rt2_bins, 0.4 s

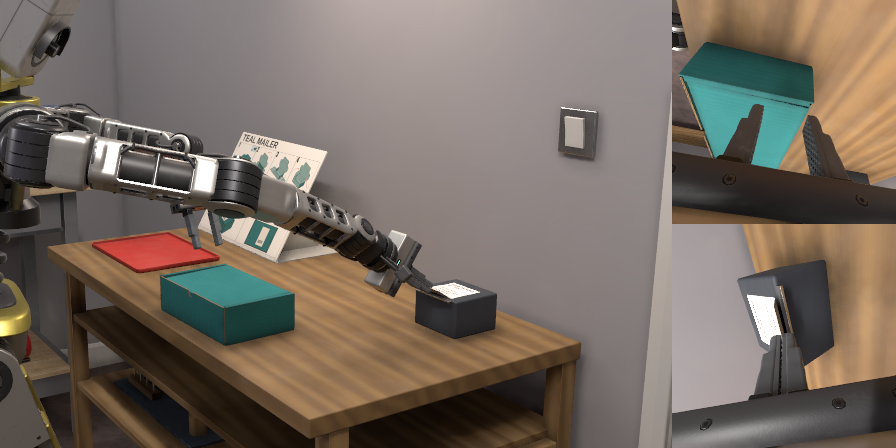R 747 -215 899, 81 12 -58, -57 -9 -82, 0. L 443 169 926, 8 -41 -91, 98 18 0, 41. Base. Camera -173 -1682 1423, 43 87 -23, 90 -44 1

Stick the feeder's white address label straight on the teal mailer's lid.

0 128 128 144 128 128 128 254 126 128 128 128 128 128 254 128 128 128
